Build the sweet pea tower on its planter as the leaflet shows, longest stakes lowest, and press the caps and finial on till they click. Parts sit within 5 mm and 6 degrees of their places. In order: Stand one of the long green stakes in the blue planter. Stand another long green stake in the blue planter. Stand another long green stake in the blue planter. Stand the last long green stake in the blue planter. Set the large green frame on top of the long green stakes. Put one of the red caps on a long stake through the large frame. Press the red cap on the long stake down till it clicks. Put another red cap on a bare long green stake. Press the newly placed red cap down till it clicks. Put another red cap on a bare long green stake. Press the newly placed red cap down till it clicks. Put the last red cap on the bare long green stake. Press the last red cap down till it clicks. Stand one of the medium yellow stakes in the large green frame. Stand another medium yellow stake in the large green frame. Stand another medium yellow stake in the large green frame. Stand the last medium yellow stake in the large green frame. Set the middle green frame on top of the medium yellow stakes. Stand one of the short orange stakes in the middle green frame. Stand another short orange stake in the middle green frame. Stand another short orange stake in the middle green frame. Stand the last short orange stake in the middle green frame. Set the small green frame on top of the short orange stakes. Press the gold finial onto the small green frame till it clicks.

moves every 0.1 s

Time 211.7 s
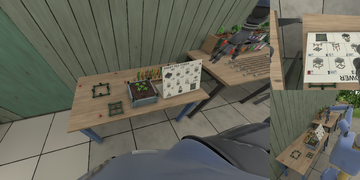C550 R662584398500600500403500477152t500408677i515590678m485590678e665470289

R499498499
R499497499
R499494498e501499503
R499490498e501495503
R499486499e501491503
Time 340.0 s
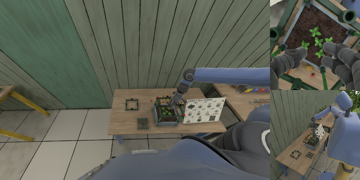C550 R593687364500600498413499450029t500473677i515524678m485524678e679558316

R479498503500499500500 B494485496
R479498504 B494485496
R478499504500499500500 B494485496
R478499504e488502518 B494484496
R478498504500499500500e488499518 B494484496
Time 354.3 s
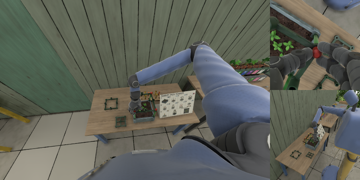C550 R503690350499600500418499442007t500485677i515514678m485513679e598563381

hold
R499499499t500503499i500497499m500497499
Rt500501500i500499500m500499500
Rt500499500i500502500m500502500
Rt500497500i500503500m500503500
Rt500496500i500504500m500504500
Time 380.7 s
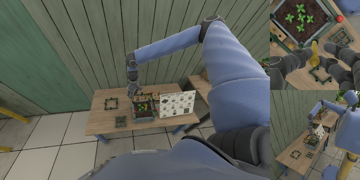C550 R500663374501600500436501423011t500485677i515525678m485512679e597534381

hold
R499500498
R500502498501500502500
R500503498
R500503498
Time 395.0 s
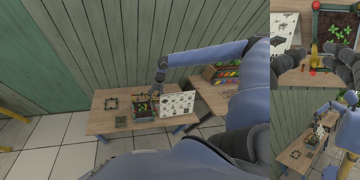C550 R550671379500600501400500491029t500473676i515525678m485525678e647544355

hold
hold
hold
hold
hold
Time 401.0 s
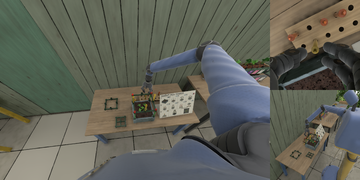C550 R538716427499600502591502458029t500473676i515525678m485524678e609561377

R499512499e499523498
R500521499499500500500e495526499
R500526499
R499522499
R499515498
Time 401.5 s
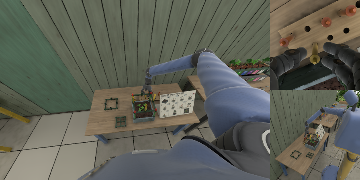C550 R538728427499600500591501458029t500473676i515525678m485524678e607571376

R499506499
hold
R500498499
hold
Rt500510500m500489500
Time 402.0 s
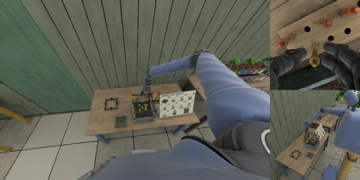C550 R538729427499600501591501458028t500474676i515525678m485524678e607573376

Rt500513500m500487500
Rm500488500
Rt500505500
Rt500503500m500494499
Rt500505500m500491498
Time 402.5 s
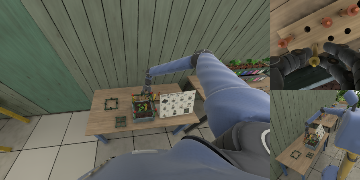C550 R538729427499600501591501458012t500484677i515525678m485513679e607573376

Rt500506499m500488496
Rt500508498m500487495
Rt500508497m500485493
Rt500509496m500484492
hold
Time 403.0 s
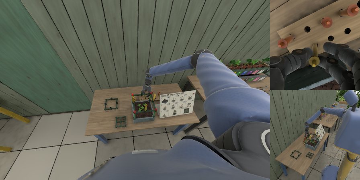C550 R538729427499600501591501458011t500485677i515525678m485512679e607573376

hold
hold
R499491499
R499482499
R500468499
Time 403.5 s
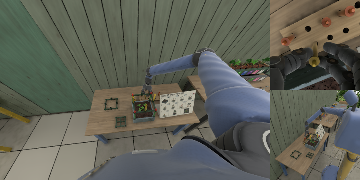C550 R538724426499600501591501458011t500485677i515525678m485512679e608570376

R500456498
R497447496
R496445494499501499500e510469498
R494444492499503499500e507469499
R492445489499504499500
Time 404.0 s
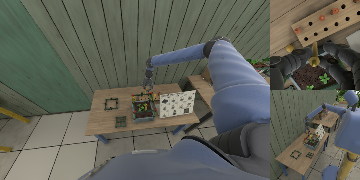C550 R537695424499600501589501455011t500485677i515525678m485512679e616554374

R490447486499504500500
R488447483499505500500
R486448481499506499500e503476498
R485451480499507499500e500476499
R486456482499506499500e500481499
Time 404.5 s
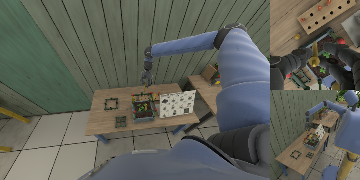C550 R530668415500600501584501446011t500485677i515525678m485512679e620540372

R489465485499505499500e500485499
R492476488499504500500e500491499
R494482492e500493499
R495486493499502499500
R495487492500502499500
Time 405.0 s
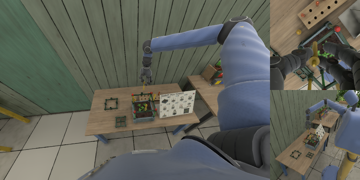C550 R527657410501600501581500441011t500485677i515525678m485512679e620533371

R493486492500502500500
R493489491500503500500e498490500
R493495490500503500500e495488501
R493500490499503500500e493491502
R496506493
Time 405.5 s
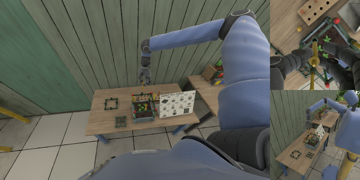C550 R524655406500600500578500437011t500485677i515525678m485512679e618528372

R497511496500501500500
R498513497
R499513497
R499511498
R499509498
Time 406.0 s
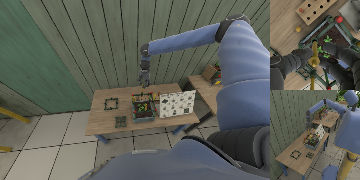C550 R523662405500600500577500436011t500485677i515525678m485512679e617532373

R499504498
R499500498
hold
hold
R499500499501500500500
R499502499
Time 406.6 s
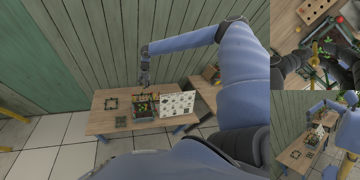C550 R523663405500600501577500437011t500485677i515525678m485512679e617533373

R499503499501500501500
R499504499
R499504498
R499503498
R499503499
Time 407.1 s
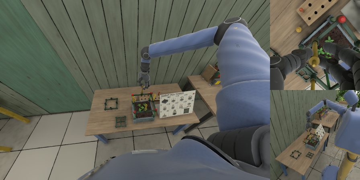C550 R523666405499600502577502436011t500485677i515525678m485512679e617535373

R500504499
R500504498
R499504498
R499503499
R499503499e498501501
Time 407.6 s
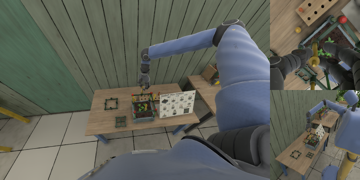C550 R523669405499600502577501436011t500485677i515525678m485512679e617537374

R499503498
R498503498
R499503499
hold
hold
hold
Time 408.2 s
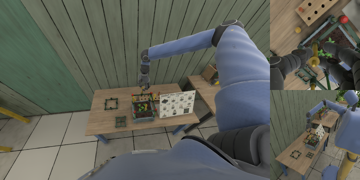C550 R523671405499600502577502437011t500485677i515525678m485512678e616537374

Rt500482500i500514501m500513500
Rt500486497m500511498
Rt500488495m500511498
Rt500480499i500505500m500514500
Rt500486501m500518501
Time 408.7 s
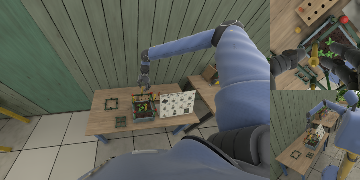C550 R523671405499600502577502437040t500469674i515538679m485524676e616537374

Rt500491503
Rm500509501
Rt500501501
hold
hold
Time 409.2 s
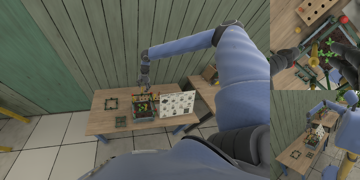C550 R523671405499600502577502437057t500460676i515539679m485539678e616537374

hold
hold
hold
hold
hold
